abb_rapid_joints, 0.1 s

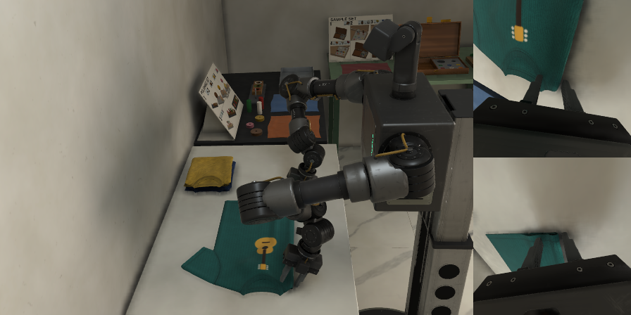R joints 75 42 -126 132 -53 -62 78, 368 -278 25, 41 0 -91, -91 1 -41, 38. L joints 81 5 -135 129 -75 -55 -50, 369 163 25, 41 0 -91, -91 0 -41, 38. Torso joints 776. Base. Camera 323 1253 1112, 14 -85 -50, -99 -11 -8
T_ROB_R: MoveAbsJ [75.1,42.5,-126.1,132.0,-52.9,-61.6,77.7], vmax, fine, tool0;
T_ROB_R: g_MoveTo 38.4;
T_ROB_L: MoveAbsJ [80.8,5.3,-135.4,128.7,-74.9,-55.0,-50.2], vmax, fine, tool0;
T_ROB_L: g_MoveTo 38.4;
Set_torso [776.4];
Set_base [0.0,0.0,0.0];

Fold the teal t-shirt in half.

T_ROB_R: MoveAbsJ [75.2,42.4,-125.7,133.7,-56.0,-62.2,80.9], vmax, fine, tool0;
T_ROB_R: g_MoveTo 46.4;
T_ROB_L: MoveAbsJ [82.0,2.5,-137.2,130.5,-76.1,-54.5,-44.9], vmax, fine, tool0;
T_ROB_L: g_MoveTo 46.4;
